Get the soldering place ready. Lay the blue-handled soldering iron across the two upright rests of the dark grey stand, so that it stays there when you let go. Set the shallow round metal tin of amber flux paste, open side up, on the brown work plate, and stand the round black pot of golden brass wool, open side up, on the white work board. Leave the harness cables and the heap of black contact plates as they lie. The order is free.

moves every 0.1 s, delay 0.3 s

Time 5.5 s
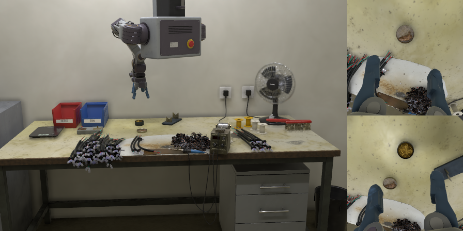C513 R442609877500600500564500577072e488522869 L450611835500600500596500530072e426505816

R500527500e499527499 L500527500e501527501
R500526500e500525499 L500526500e500526500
R500524500e500524500 L500524500e500524500
R500524500e500523500 L499524500e500523500
R500523500e500523501 L499523500e500523500
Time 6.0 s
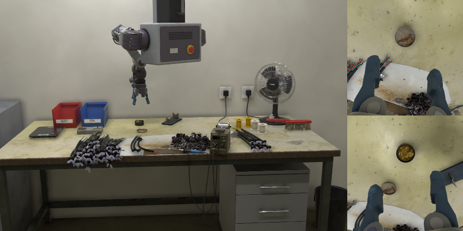C513 R442619877500600500564500577072e488532869 L450622835500600500596500530072e426516816

R500525500e500525500 L500525500e500525500
R500523500e500524500 L500523500e500524500
R500522500e500522500 L500521500e500522500
R499522500e500522500 L500522500e500522500
R500524500e500525500 L500525500e501525499
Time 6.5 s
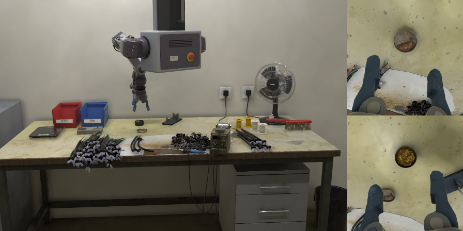C513 R442629877500600500564500577072e488542869 L450632835500600500596500530072e426526816

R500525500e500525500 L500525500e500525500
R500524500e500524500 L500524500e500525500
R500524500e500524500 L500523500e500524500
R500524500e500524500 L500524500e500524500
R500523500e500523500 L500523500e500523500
